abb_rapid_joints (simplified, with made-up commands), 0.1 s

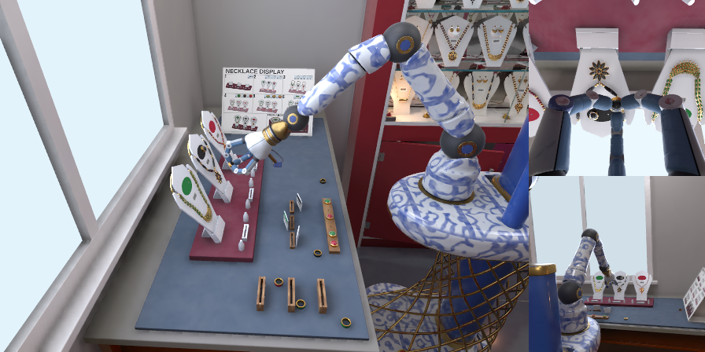R joints 8 34 9 102 22 -7 -86, 726 -10 1041, 78 0 -63, 31 87 38, 16, tips 0 -16 132, 14 7 133, -14 8 133. Torso joints 585. Base. Camera 563 904 1602, 5 -83 -55, -100 -6 -1
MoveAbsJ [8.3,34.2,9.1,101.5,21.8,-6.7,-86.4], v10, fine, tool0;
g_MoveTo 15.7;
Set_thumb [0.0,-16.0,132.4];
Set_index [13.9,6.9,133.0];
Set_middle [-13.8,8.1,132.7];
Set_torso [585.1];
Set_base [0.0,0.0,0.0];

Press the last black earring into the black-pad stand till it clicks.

MoveAbsJ [16.1,40.0,18.5,95.6,17.5,-14.3,-88.3], v400, fine, tool0;
g_MoveTo 1.0;
Set_thumb [0.0,-7.1,126.4];
Set_index [-1.1,-0.1,122.0];
Set_middle [-0.8,0.1,122.7];
